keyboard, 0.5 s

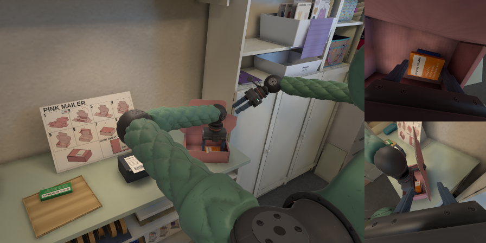R 294 553 1151, -77 64 -3, -1 4 100, 60. L 185 748 1064, 0 100 0, 100 0 1, 84. Base. Camera 782, 2 49 87, 100 -4 0

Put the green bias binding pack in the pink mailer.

L> a33 r70 s20 e3
